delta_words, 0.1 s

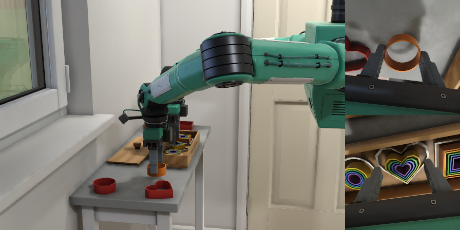R 1 425 1473, 0 100 0, 19 0 98, 66. L -51 438 1228, 0 100 1, 20 -1 98, 54. Base. Camera 484, 0 23 97, 100 1 0

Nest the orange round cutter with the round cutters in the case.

R left 3 up 35 away 13 tipaway 0 L right 7 up 32 away 21 tipaway 0 close 8 B500500500
